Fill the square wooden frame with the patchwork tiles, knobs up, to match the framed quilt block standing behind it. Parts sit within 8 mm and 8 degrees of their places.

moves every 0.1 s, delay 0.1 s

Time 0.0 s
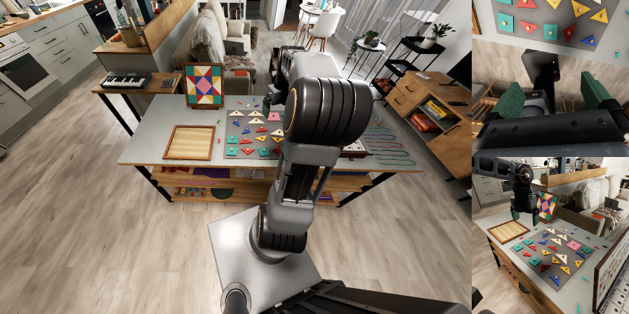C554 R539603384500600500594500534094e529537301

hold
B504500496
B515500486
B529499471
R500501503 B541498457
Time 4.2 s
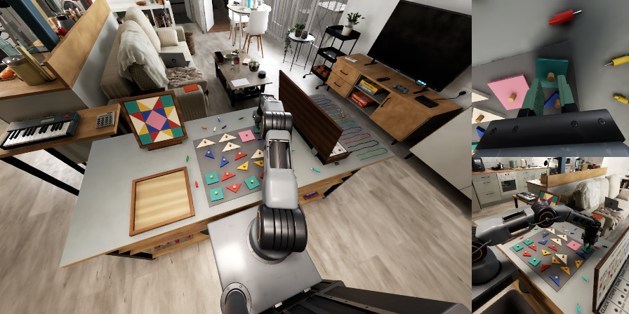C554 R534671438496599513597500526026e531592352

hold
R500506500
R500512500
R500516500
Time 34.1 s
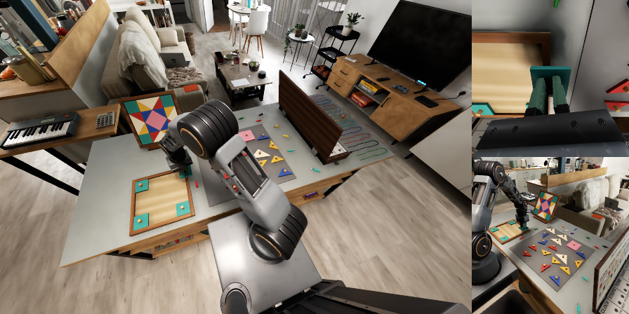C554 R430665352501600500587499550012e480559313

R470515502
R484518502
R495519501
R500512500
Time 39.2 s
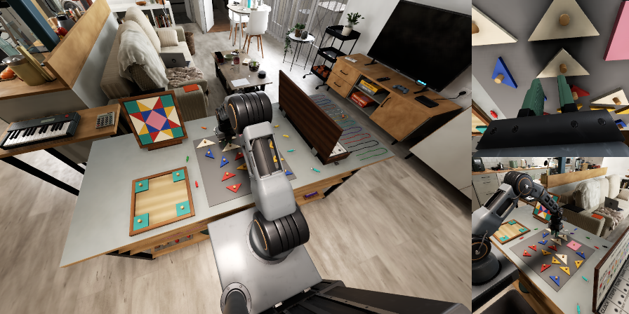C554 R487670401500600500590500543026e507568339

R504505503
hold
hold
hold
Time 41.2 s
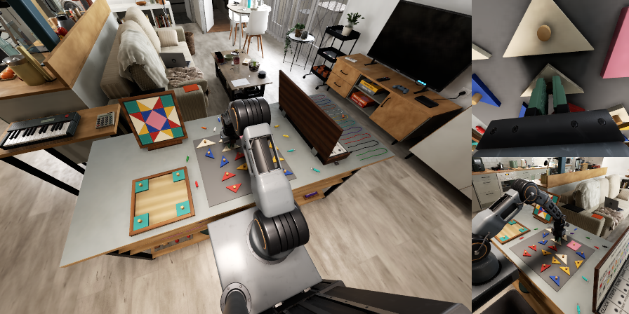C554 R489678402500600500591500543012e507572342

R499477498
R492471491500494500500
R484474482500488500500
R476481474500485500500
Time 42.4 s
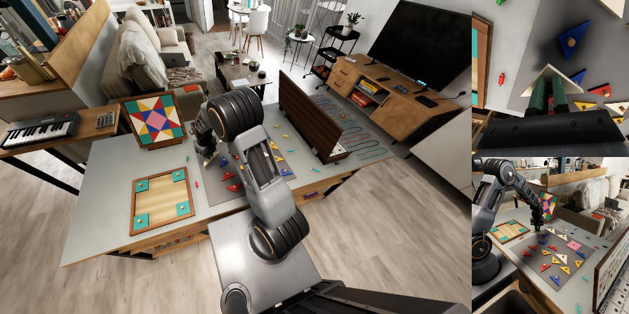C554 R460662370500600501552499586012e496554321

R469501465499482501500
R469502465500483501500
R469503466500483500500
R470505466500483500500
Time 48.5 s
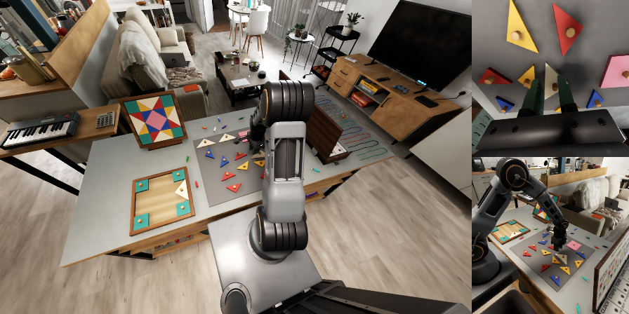C554 R525666385499600500458500591026e527554330

R516518509
R505506503
hold
hold
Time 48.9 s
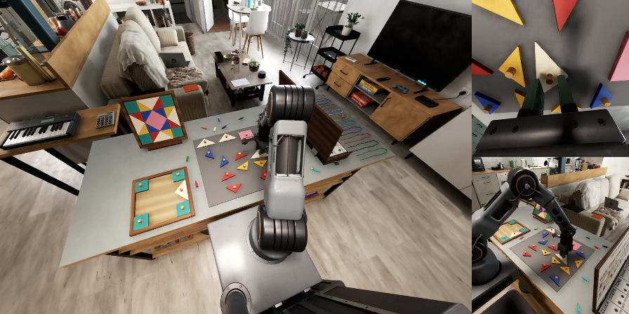C554 R531672389499600500458500591026e529558334

hold
hold
R499511498
R499519498500500500474
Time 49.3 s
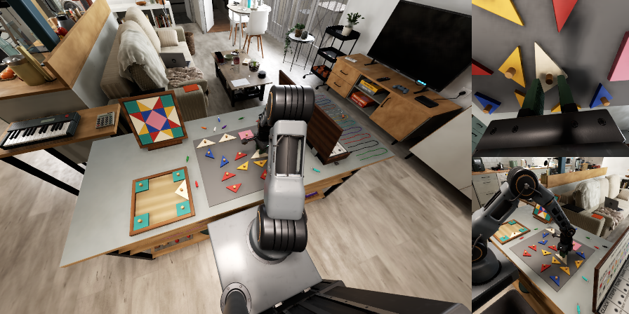C554 R531674388500600500458500591026e529559335

R500515499
hold
hold
hold
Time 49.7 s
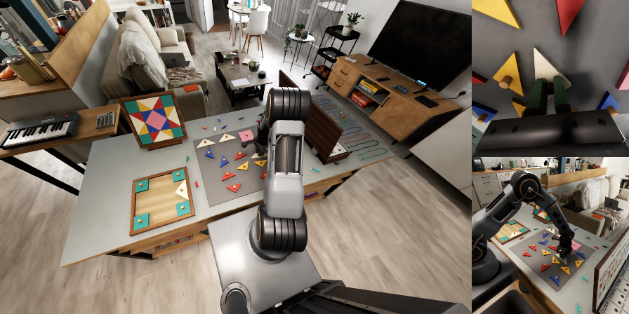C554 R531678388500600500458500591013e529561337

hold
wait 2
R500488500
R497476499500502500500
R486473494500510500500
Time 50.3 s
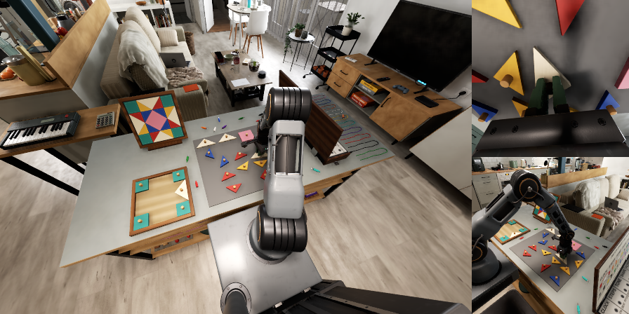C554 R531676388500600500458499591012e529559335

R473476490499520500500
R460483486499526500500
R452490483500529500500
R449494482500531501500
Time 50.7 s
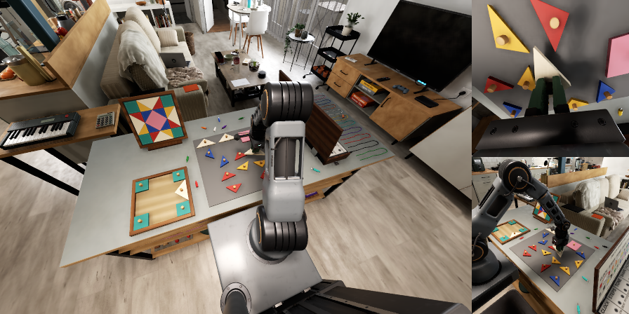C554 R520666384500600500483500599012e523552328

R449495482500531501500
R449496482499531501500
R447496482499531501500
R448497482500531501500
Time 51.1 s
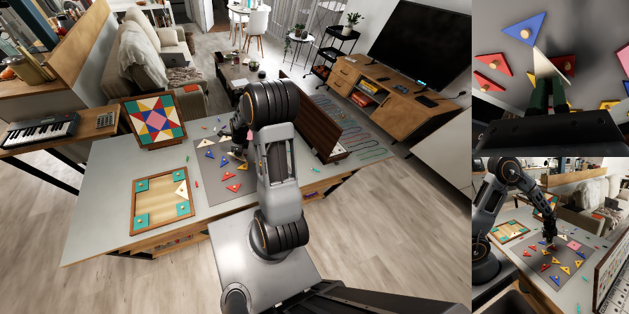C554 R495663375500600500535500594012e510549322

R448498481500531501500
R448498481499530501500
R448499482499531500500
R449500482500531500500
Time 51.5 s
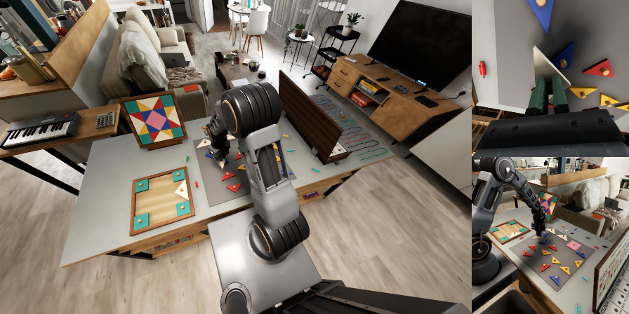C554 R472662367500600500574500567012e500550317

R448501482500531501500
R448502482500531501500
R448503482499531501500
R448503482499531501500
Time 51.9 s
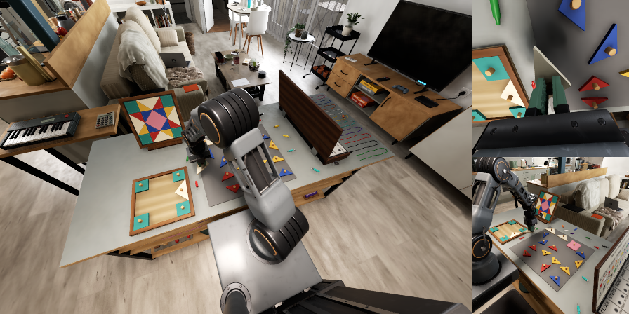C554 R452662360501600500595499532012e492552315

R449504482500531501500
R448505481500531500500
R448505481500531500500
R449506482500531501500
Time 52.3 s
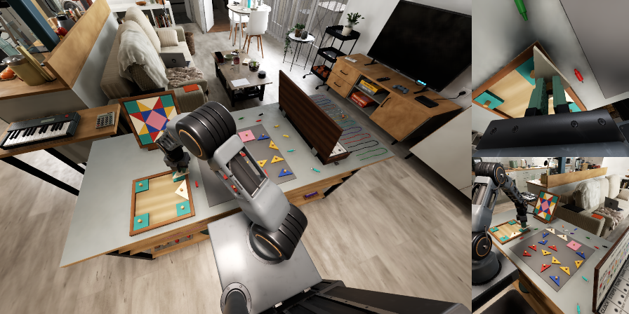C554 R429664352501600500599499485012e480559312

R450507482500530501500
R457509485500528501500
R467513489500525501500
R483517495499515501500
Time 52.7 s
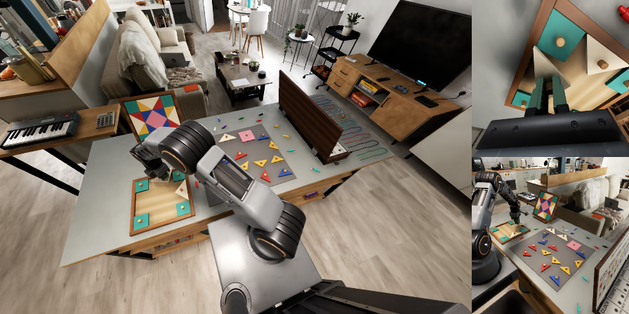C554 R407668343501600501580500440012e467571309

R495519498
R500512501
hold
hold
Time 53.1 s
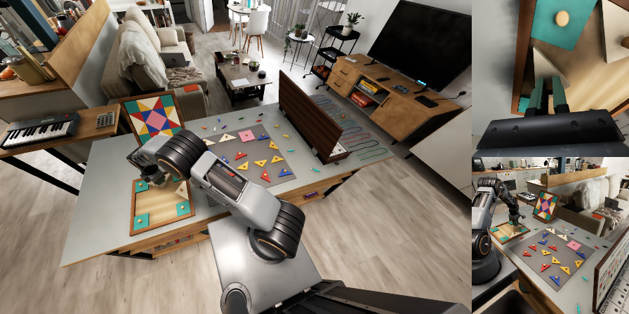C554 R404674342500600500575500433012e465575310

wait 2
R501501501
R502502502
R502505502
R501507501
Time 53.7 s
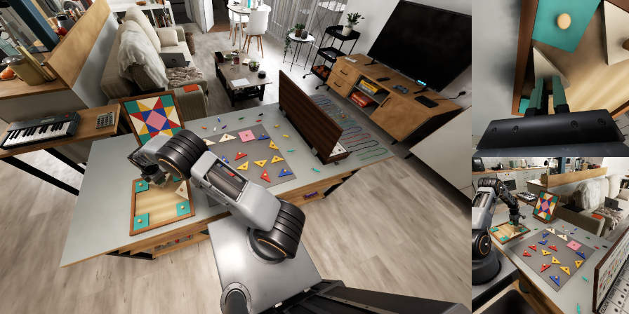C554 R404674343500600500575500433012e465575310

R500506501501502500500
R498504502501504500500
R496503505500509500500
R494502508499514500500
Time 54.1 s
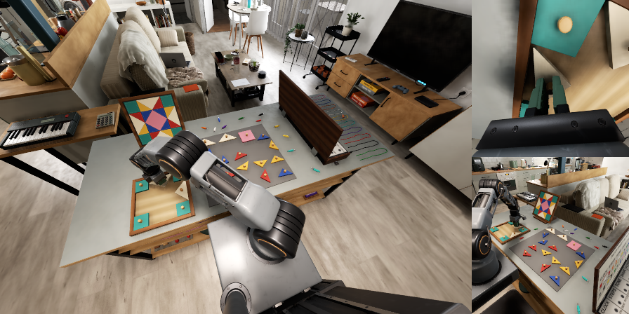C554 R404677344500600500573500431012e464577311

R494501509500515500500
R495500507500513500500
R497500505500508500500
hold
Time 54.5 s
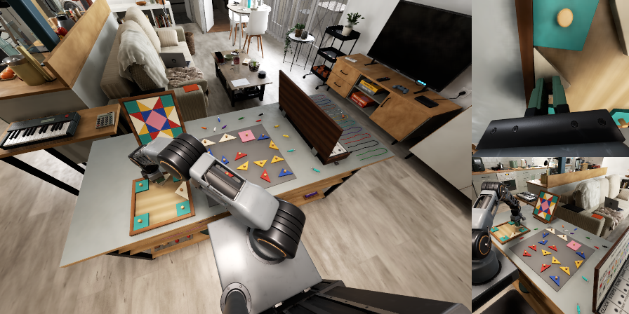C554 R401677347500600500555499417012e463581313

hold
R499500501500500500510
hold
hold
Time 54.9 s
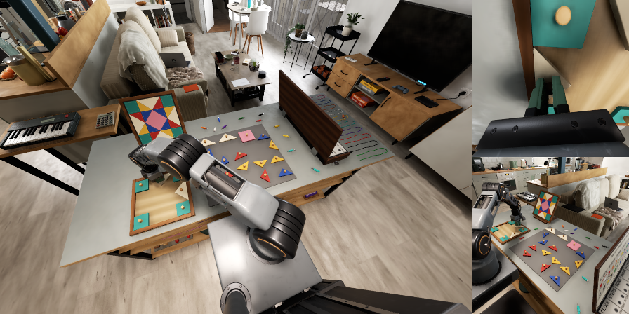C554 R401678347501600499554499416012e463582313

hold
hold
hold
hold
hold
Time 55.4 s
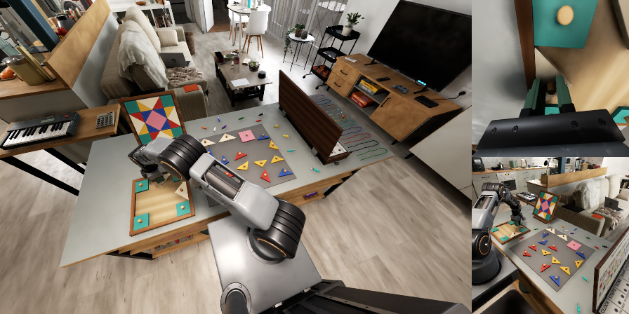C554 R401678347500600500554499416022e463582313

R500488500
R502476502500499500500
R511473509500494500500
R521476518500489500505
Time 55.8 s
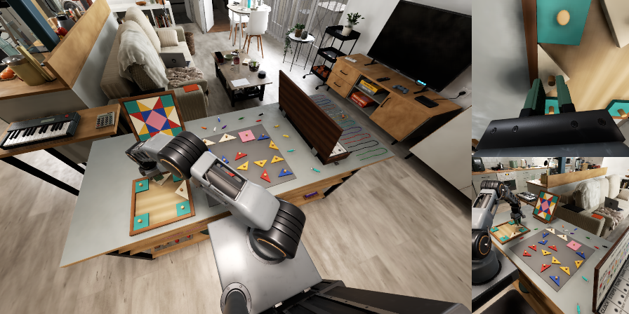C554 R402671348500600500556500417022e464578312

R531483528500485500500
R537490533500483500500
R540493536500483500500
R540494537501483500500
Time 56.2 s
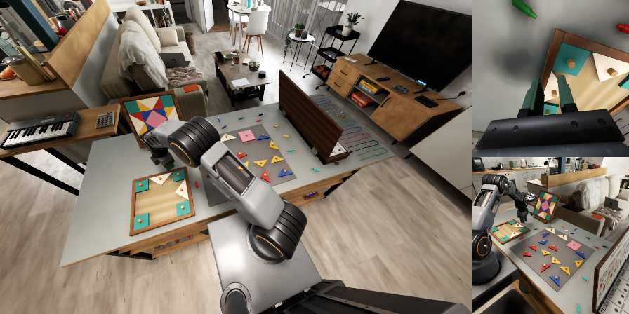C554 R416664361500600500574500432027e472570316

R540495536501483500500
R540496536500483500500
R540497536500483499500
R540499535500483499500
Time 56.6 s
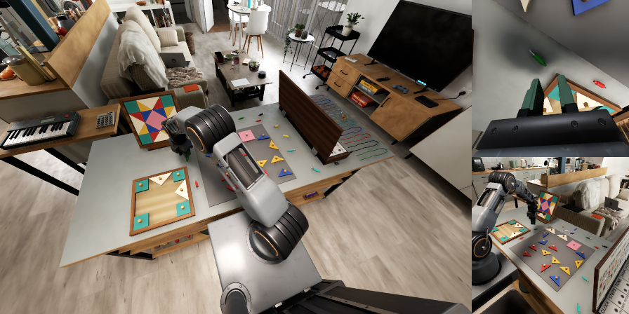C554 R436662379500600500590500457027e483567325

R540500535500483500500
R540501536501483500500
R540502536501483500500
R540504535500483499500
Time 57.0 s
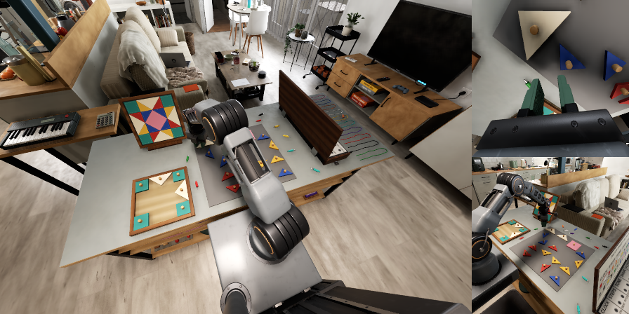C554 R451662393500600500598500478027e490568331

R539505536500483499500
R540506536500483500500
R540506536501483500500
R539508534501484500500
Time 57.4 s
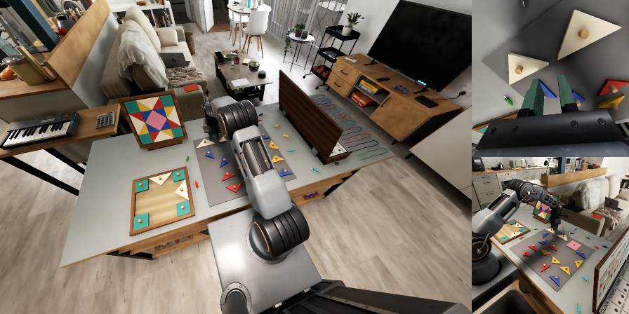C554 R469665408500600500600500504027e498573339

R533517529501485500500
R525524523500487500500
R513517512500492499500
R504505503
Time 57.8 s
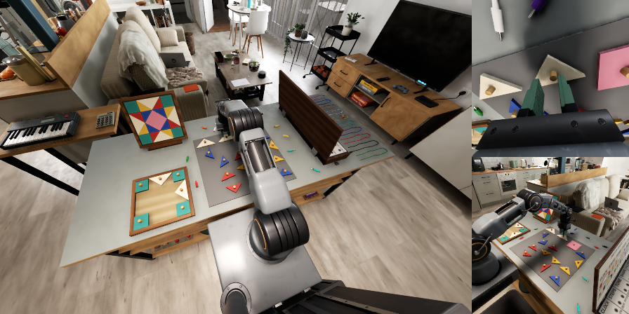C554 R482672420500600499597501525027e504584347

hold
hold
R500510501
R501518502500500500473
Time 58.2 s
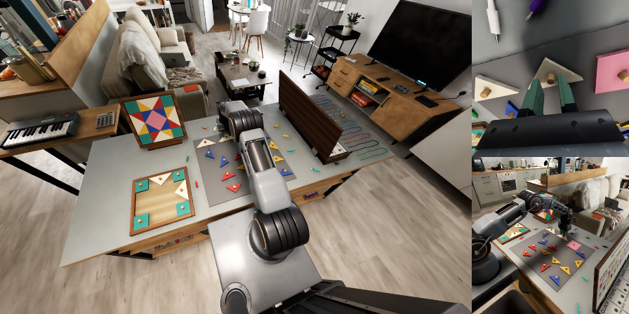C554 R482673420500600500597500526027e504585347

R501514501
hold
hold
hold
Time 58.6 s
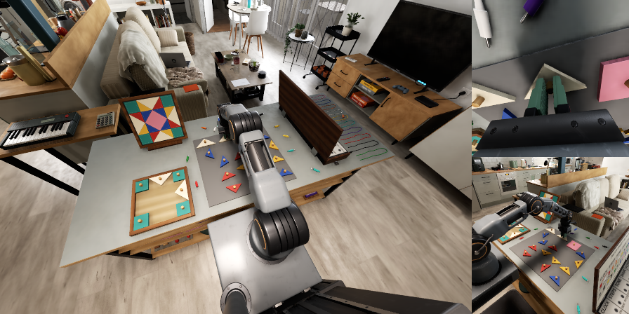C554 R483678421500600500597500526012e504589349

R500500501
hold
R500500500
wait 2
R500488500
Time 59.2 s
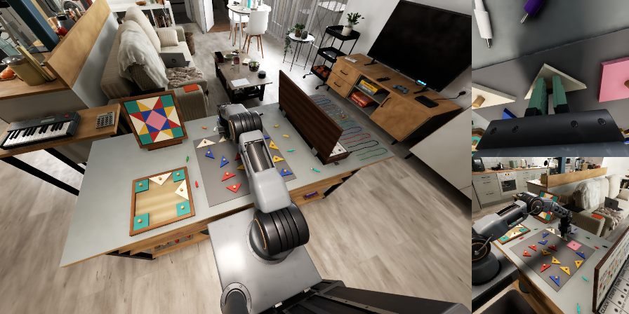C554 R483678421500600500597500526012e504589349

R499477498
R493472488500499500500
R485475476500498500500
R478482464500498500500
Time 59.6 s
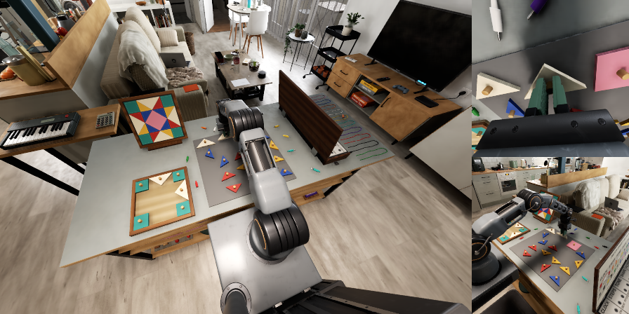C554 R480669417500600500596500527012e503578344

R474490457500498500500
R472494455500497500500
R472495454499497500500
R472495453499497500500
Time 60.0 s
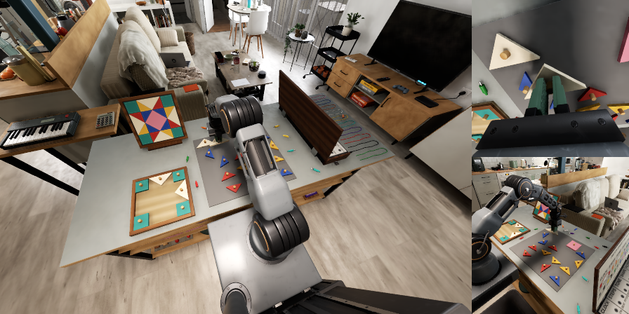C554 R471664401500600501595499530012e499567336

R472496454
R472497454500497500500
R472497454499497501500
R472498454499497501500
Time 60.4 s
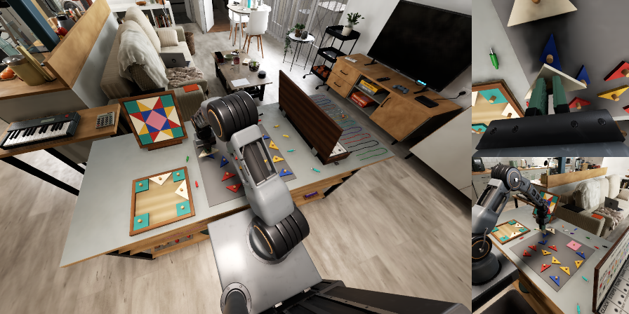C554 R458663380501600501594499534012e494559325

R472499453
R472500454500498500500
R472501454500497500500
R472502454499497500500
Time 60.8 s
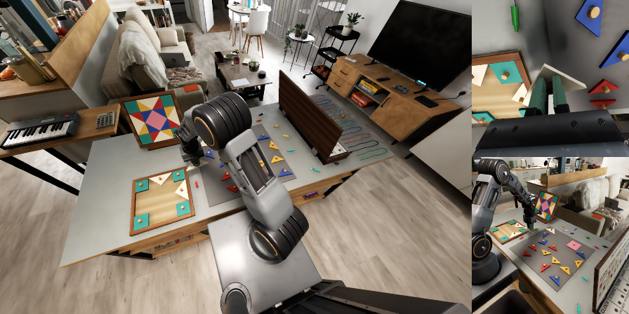C554 R446662360500600501593500537012e489554315

R472502454499497500500
R472503454499497500500
R472504454500497500500
R472505454500498500500
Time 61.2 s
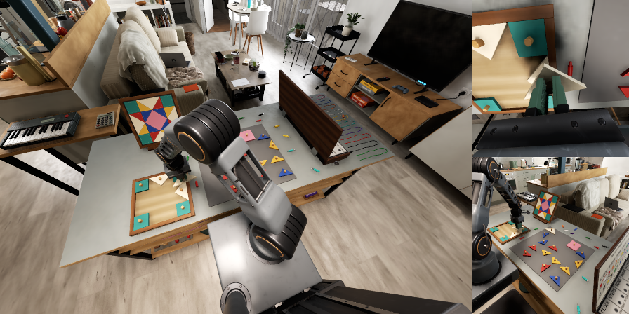C554 R434663339500600500591500542012e483553306

R472505454499498501500
R472505454499497501500
R473506455500497500500
R476509461500497500500
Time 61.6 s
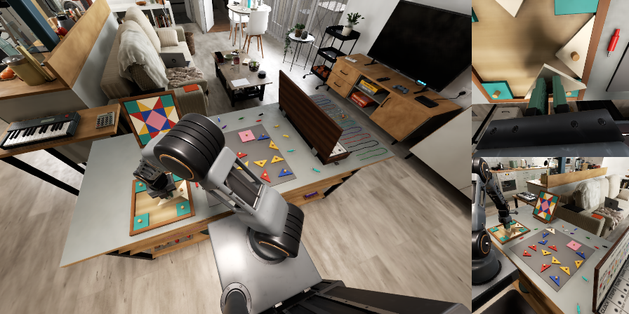C554 R421665319500600500589500545012e476554297

R482512471
R491516485
R497518496
R500513500
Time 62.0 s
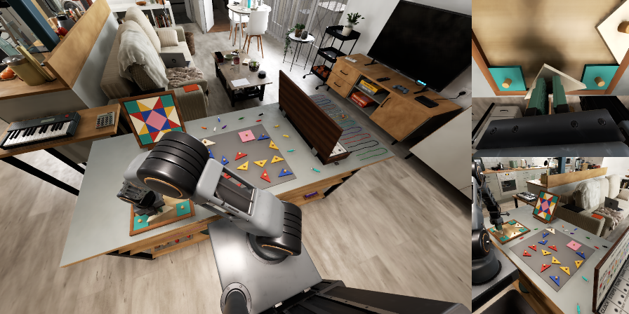C554 R414671306500600501588499547012e470559291

hold
hold
hold
hold
hold
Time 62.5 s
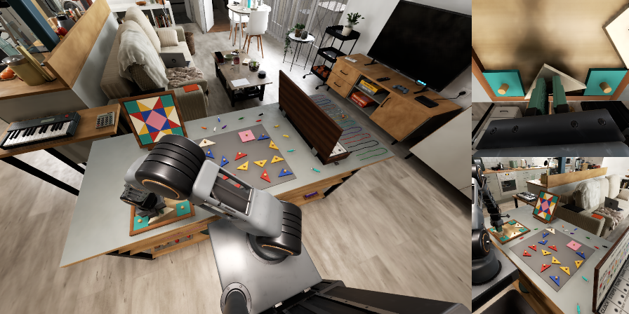C554 R414674306500600500588500547012e468560291

R500500500500498500500
R499501500
R499504500
R500507500
R501506499500501500500
